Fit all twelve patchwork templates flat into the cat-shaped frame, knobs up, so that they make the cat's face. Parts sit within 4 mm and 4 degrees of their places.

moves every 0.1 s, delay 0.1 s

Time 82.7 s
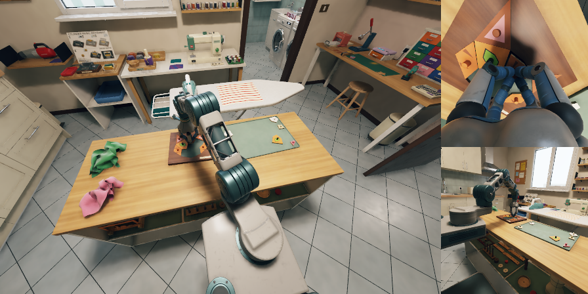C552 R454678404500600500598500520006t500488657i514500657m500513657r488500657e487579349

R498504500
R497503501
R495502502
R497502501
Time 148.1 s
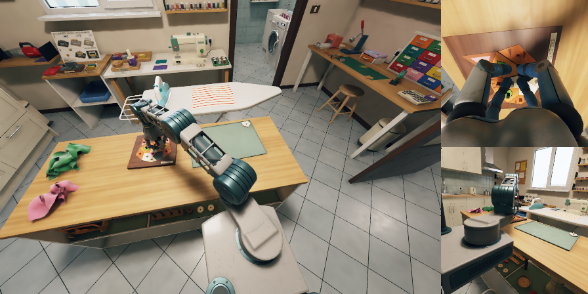C552 R415671387500600501428501430021t500479657i520500657m500520657r480500657e467590340

R562500528500525500500
R561500527500525500500
R560499527500524500500
R561499527500524500500
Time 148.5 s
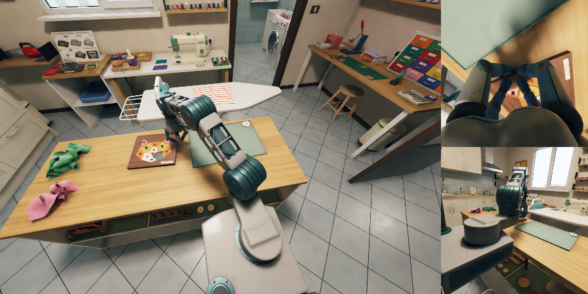C552 R441672398500600501408500460022t500479657i520500657m500520657r480500657e484581346

R561500527501524500500
R560500527501524501500
R560499527500525501500
R561500527500525500500
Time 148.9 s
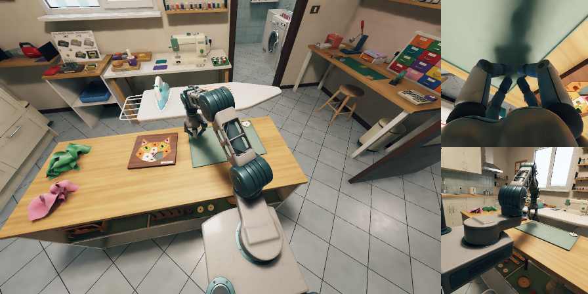C552 R467671410499600502400499495022t500479657i520500657m500520657r480500657e499576351

R561500528500524500500
R560500527501524501500
R561500527501525501500
R561499527500525501500
